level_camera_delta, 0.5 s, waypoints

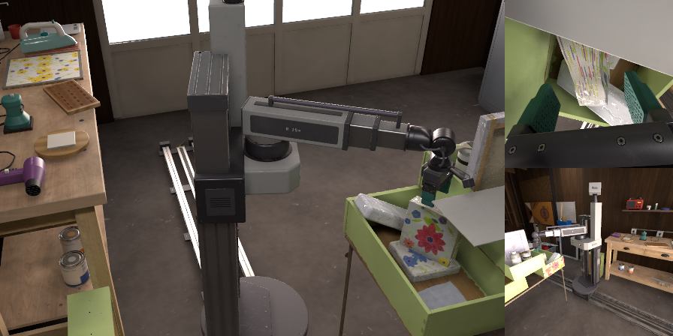R 541 984 1304, 4 100 -3, -69 1 -73, 80. Base. Camera 1241, -1 56 83, 100 1 0

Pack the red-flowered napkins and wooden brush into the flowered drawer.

R500416500500500500500 B500500500
